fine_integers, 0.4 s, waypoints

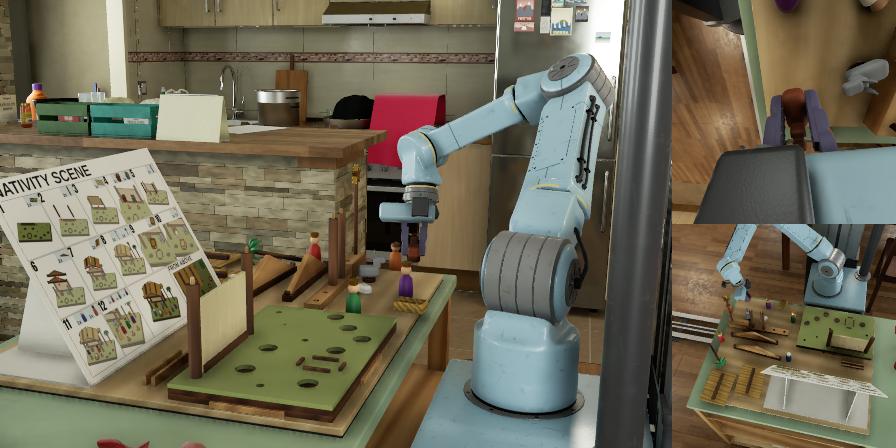R 287 -370 78, -5 33 -94, 99 16 0, 21. Base. Camera 4 1090 446, 29 -93 -21, -96 -30 0
28707,-36972,7788,-18585,-21787,-3211,2090,0,0,0

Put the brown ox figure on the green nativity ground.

30560,-29004,12710,-21304,-19518,-3649,1123,0,15,1
